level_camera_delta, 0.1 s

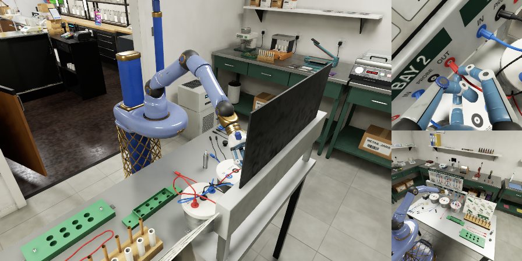R 215 585 703, 36 61 -71, -70 68 23, 18, tips 0 28 102, 10 6 144, -8 7 144. Base. Camera 794, 1 51 86, 100 -2 0

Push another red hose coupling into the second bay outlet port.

R504498496491494490485t500500500i490497495m510497495 B500500500
